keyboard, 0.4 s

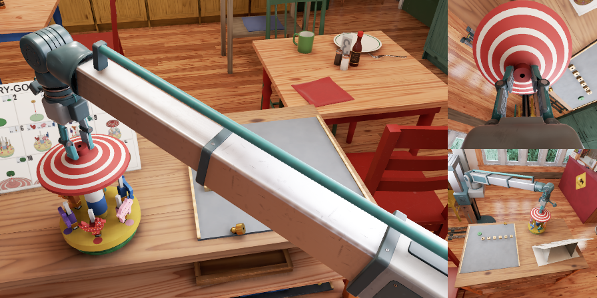R -318 527 659, 0 100 0, 55 0 84, 30. Base. Camera 1649, -1 63 78, 100 1 0

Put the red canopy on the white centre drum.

> f10 x10
